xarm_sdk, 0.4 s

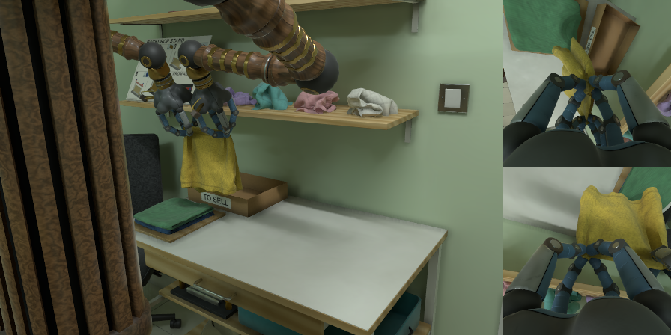R 610 208 339, 43 0 -90, 44 87 21, 11, tips 0 -15 175, 13 -2 173, 0 15 175, -13 1 174. L 570 342 338, 43 0 -91, 44 87 21, 12, tips 0 17 176, 11 -3 173, -2 -15 174, -15 4 175. Base. Camera -436 -726 617, 75 59 -28, 61 -79 -4
right.set_servo_cartesian([609.9, 207.7, 339.1, 166.8, 22.3, 148.2])
right.set_gripper_position(49)
right.move_thumb(0.0, -15.4, 174.8)
right.move_index(12.6, -2.3, 173.1)
right.move_middle(0.3, 15.3, 174.6)
right.move_ring(-12.8, 1.4, 173.7)
left.set_servo_cartesian([570.3, 341.7, 337.5, 167.1, 21.8, 148.2])
left.set_gripper_position(51)
left.move_thumb(0.0, 16.8, 175.9)
left.move_index(11.0, -3.2, 172.9)
left.move_middle(-1.8, -14.6, 174.4)
left.move_ring(-14.6, 3.5, 175.0)
base.move(0.0, 0.0, 0.0)

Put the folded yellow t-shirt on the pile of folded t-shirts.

right.set_servo_cartesian([615.3, 249.9, 337.6, 163.5, 21.7, 141.8])
right.set_gripper_position(0)
right.move_thumb(0.0, -0.4, 164.9)
right.move_index(-8.8, 0.1, 158.9)
right.move_middle(-0.2, -8.7, 158.6)
right.move_ring(8.3, 0.0, 158.8)
left.set_servo_cartesian([592.8, 388.4, 336.4, 164.1, 21.0, 142.1])
left.set_gripper_position(0)
left.move_thumb(0.0, 0.1, 165.5)
left.move_index(-9.5, -0.1, 158.2)
left.move_middle(0.3, 10.0, 158.2)
left.move_ring(10.0, 0.0, 158.0)
